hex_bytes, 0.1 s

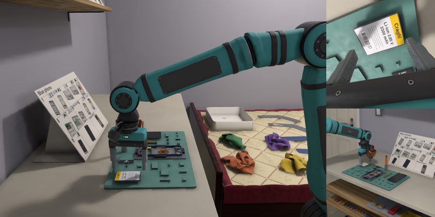R -111 425 802, 0 100 1, -99 0 11, 85. Base. Camera 1274, 0 29 96, 100 1 0

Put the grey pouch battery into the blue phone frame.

8108077FF8037FE7EB39D800800800
